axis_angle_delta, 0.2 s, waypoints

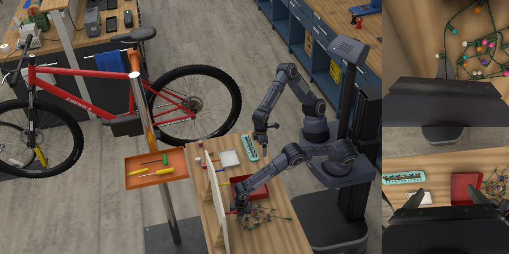R 445 2 221, 0 0 -100, 0 100 0, 110. L 655 297 18, 10 0 -99, -97 21 -10, 2. Camera 891 1616 1796, -4 -77 -63, -98 15 -13

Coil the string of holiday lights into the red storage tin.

right position: 0.0 0.0 0.0; rotation: 0.44 -0.90 0.02 0.1
left position: 0.7 -0.9 0.7; rotation: 0.16 -0.41 -0.90 20.6; gripper: 0.0
